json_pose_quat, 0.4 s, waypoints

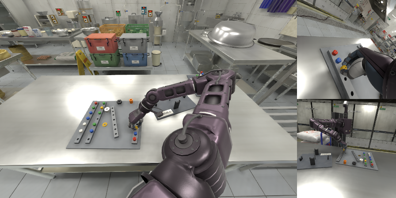R 325 -250 48, 3 5 -100, 40 91 6, 9, tips 13 28 104, 20 50 105, 5 50 105, -8 36 47, -18 35 43. Base. Head -52 44. Camera 100 -68 531, 44 -56 -70, -79 -61 0
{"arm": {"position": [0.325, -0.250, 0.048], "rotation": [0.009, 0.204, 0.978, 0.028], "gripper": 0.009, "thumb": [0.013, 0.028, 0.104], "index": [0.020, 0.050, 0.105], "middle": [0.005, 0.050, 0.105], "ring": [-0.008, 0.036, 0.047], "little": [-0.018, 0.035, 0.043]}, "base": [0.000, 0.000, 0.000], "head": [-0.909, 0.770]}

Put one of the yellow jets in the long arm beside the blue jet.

{"arm": {"position": [0.325, -0.250, 0.042], "rotation": [0.005, 0.204, 0.979, 0.023], "gripper": 0.000, "thumb": [0.014, 0.049, 0.096], "index": [0.019, 0.040, 0.102], "middle": [0.005, 0.040, 0.100], "ring": [-0.009, 0.036, 0.047]}, "base": [0.000, 0.000, 0.001]}
